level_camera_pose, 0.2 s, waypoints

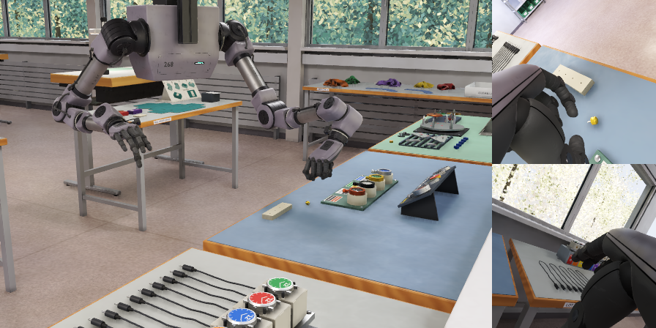R -301 373 1566, 45 78 -43, 32 -59 -74, 96, tips 15 -12 123, 26 105 124, 5 106 125, -16 106 122, -40 102 103. L 237 487 1710, 0 100 0, 81 0 59, 12, tips 16 -27 108, 23 -65 109, 5 -44 74, -11 -40 66, -27 -38 59. Base. Camera 563, 0 24 97, 100 -1 0
R425593642545578457532441426096t500500500i500500500m500500500r500500500l500500500 L559622678500600500581500559012t500500500i500500500m500500500r500500500l500500500 B500500500

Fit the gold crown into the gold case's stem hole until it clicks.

L554625672500600500585500553011t500499500
